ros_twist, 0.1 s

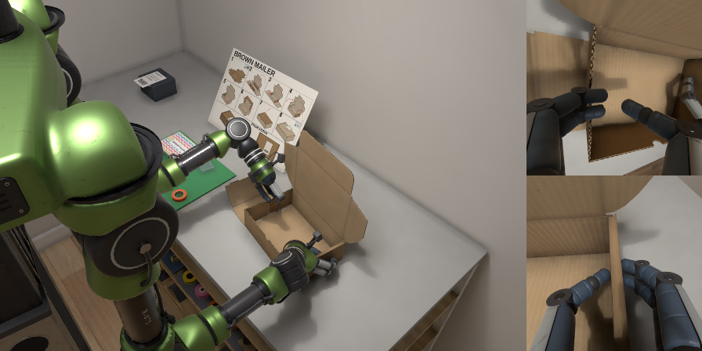R 578 -121 834, 77 -5 -64, -2 -100 5, 12, tips 0 -14 145, 12 16 147, -12 15 146. L 558 102 882, 21 -31 -93, -2 -95 31, 17, tips 0 17 129, 12 -16 130, -12 -18 132. Base. Camera 28 -652 1839, 40 62 -68, 84 -54 0

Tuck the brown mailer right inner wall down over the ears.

right_twist: {linear: {x: -0.002, y: -0.003, z: 0.022}, angular: {x: 0.16, y: -0.03, z: -0.02}}
right_gripper: {position: 0.025}
right_thumb: {thumb_x: 0.000, thumb_y: 0.000, thumb_z: 0.000}
right_index: {index_x: 0.000, index_y: 0.000, index_z: 0.000}
right_middle: {middle_x: 0.000, middle_y: 0.000, middle_z: 0.000}
left_twist: {linear: {x: 0.002, y: -0.001, z: 0.062}, angular: {x: 0.02, y: -0.31, z: 0.08}}
left_gripper: {position: 0.016}
left_thumb: {thumb_x: 0.000, thumb_y: 0.000, thumb_z: 0.000}
left_index: {index_x: 0.000, index_y: 0.000, index_z: 0.000}
left_middle: {middle_x: 0.000, middle_y: 0.000, middle_z: 0.000}
cmd_vel: {linear: {x: 0.000, y: 0.000}, angular: {z: 0.00}}
